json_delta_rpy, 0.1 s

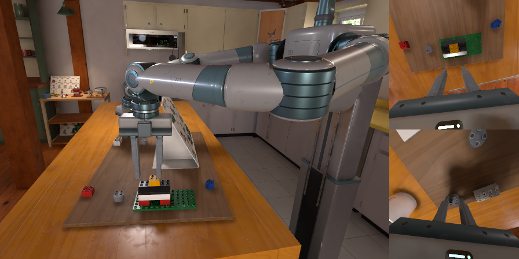R 830 -437 994, 19 -15 -97, 63 77 0, 30. L 706 239 1110, 0 0 -100, -99 12 0, 45. Base. Camera 702 809 1430, -20 -93 -32, -98 20 3

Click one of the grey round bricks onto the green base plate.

{"right": {"position": {"x": -0.2, "y": 0.9, "z": 11.1}, "rotation": {"roll": 0.3, "pitch": 0.2, "yaw": 0.5}, "grip": 0.16}, "left": {"position": {"x": 3.7, "y": 14.6, "z": -6.0}}}
